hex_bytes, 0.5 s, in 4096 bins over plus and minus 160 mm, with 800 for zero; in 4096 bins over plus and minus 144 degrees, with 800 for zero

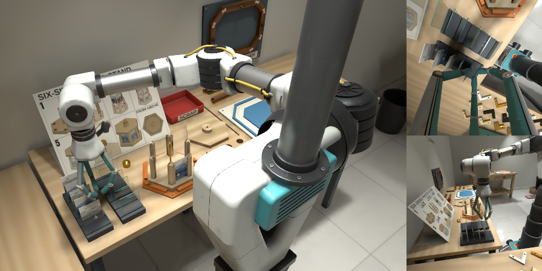R -277 800 699, 2 100 -3, 59 -3 -81, 13, tips 0 -13 199, 11 6 199, -11 6 199. Camera 937, 2 64 77, 100 -3 0

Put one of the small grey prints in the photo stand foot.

7507F7872800800800ECC800800800800800800800800800
